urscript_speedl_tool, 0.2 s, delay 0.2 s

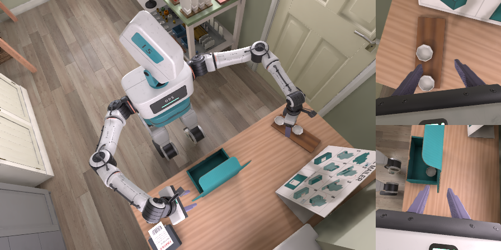R -75 929 60, 38 91 19, 48 -2 -88, 50. L 477 1083 440, 23 96 -15, -51 -1 -86, 90. Base. Camera 1954, -8 91 40, 100 9 0

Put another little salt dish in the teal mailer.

speedl(in_tool([0.000, 0.000, 0.000, 0.00, 0.00, 0.00]), a=5) # right
rq_move(156) # right
speedl(in_tool([0.012, -0.019, 0.004, 0.02, -0.05, -0.04]), a=5) # left
rq_move(75) # left
set_base([0.000, 0.000, 0.00])
